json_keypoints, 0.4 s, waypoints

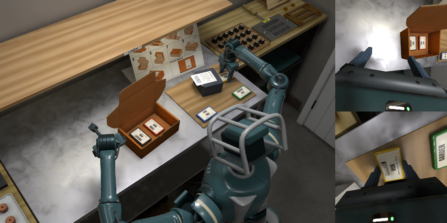R 457 -560 26, 0 1 -100, -95 33 0, 59. L 469 245 171, 38 -37 -85, -33 -91 24, 100. Base. Camera -200 783 1377, 40 -52 -75, -75 -66 7
{"right": {"points": [456.9, -561.1, 146.0, 494.1, -573.0, 25.8, 419.3, -547.2, 26.2]}, "left": {"points": [424.4, 288.8, 273.0, 449.4, 190.2, 185.6, 489.4, 299.4, 156.2]}, "base": [0.0, 0.0, 0.000]}

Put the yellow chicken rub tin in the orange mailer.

{"right": {"points": [442.7, -569.6, 233.4, 478.2, -575.8, 113.3, 407.4, -561.7, 113.4]}, "left": {"points": [424.1, 288.2, 273.1, 449.8, 190.2, 185.2, 488.8, 299.9, 156.1]}, "base": [0.1, 0.1, 0.000]}
